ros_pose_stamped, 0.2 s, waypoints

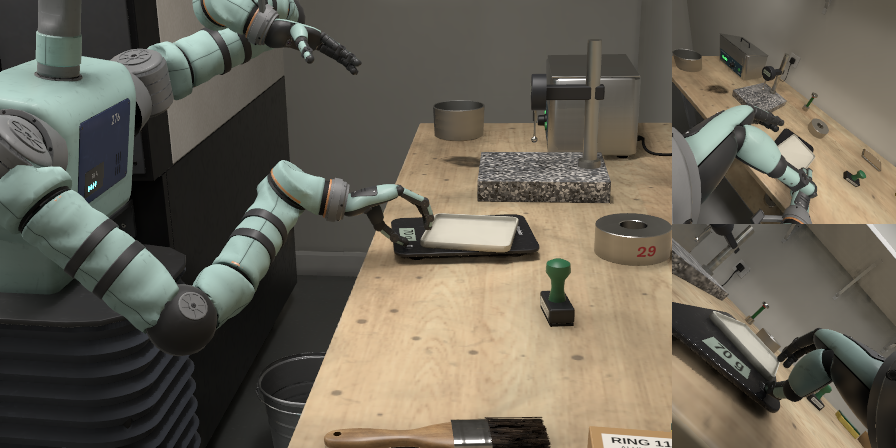R 575 46 44, 62 10 -77, 77 11 63, 32, tips 13 18 104, 17 62 105, 4 62 105. L 445 130 289, 67 -60 -44, -56 -79 24, 81, tips 13 10 103, 18 -89 104, 3 -89 105. Camera 718 -1306 528, -18 93 -33, 98 18 -4
right_pose: {position: {x: 0.5751, y: 0.0464, z: 0.0438}, orientation: {x: 0.615, y: 0.714, z: 0.257, w: 0.217}}
right_gripper: {position: 0.0319}
right_thumb: {thumb_x: 0.0126, thumb_y: 0.0177, thumb_z: 0.1044}
right_index: {index_x: 0.0173, index_y: 0.0623, index_z: 0.1049}
right_middle: {middle_x: 0.0039, middle_y: 0.0621, middle_z: 0.1048}
left_pose: {position: {x: 0.4451, y: 0.1301, z: 0.2891}, orientation: {x: 0.825, y: -0.197, z: 0.465, w: 0.255}}
left_gripper: {position: 0.0806}
left_thumb: {thumb_x: 0.0127, thumb_y: 0.0102, thumb_z: 0.1033}
left_index: {index_x: 0.0178, index_y: -0.0890, index_z: 0.1043}
left_middle: {middle_x: 0.0034, middle_y: -0.0895, middle_z: 0.1053}

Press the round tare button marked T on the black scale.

right_pose: {position: {x: 0.5749, y: 0.0463, z: 0.0415}, orientation: {x: 0.615, y: 0.714, z: 0.256, w: 0.217}}
right_gripper: {position: 0.0345}
right_thumb: {thumb_x: 0.0126, thumb_y: 0.0150, thumb_z: 0.1043}
right_index: {index_x: 0.0169, index_y: 0.0620, index_z: 0.1049}
right_middle: {middle_x: 0.0040, middle_y: 0.0616, middle_z: 0.1049}
left_pose: {position: {x: 0.4455, y: 0.1302, z: 0.2889}, orientation: {x: 0.825, y: -0.197, z: 0.465, w: 0.254}}
